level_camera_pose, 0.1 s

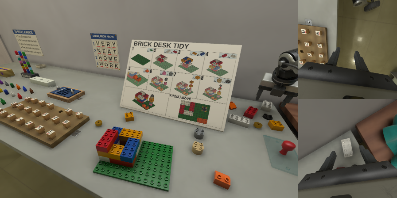R 509 286 488, 30 89 34, 75 0 -66, 73. L -379 213 210, 0 100 0, -50 0 -87, 44. Base. Head 0 30. Camera 335, 0 50 87, 100 0 0
R627572372530589534575500434073 L405553302500600500450500413044 B500500500 E500500

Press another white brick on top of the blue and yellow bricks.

R627572372530589534576500434050 E499500
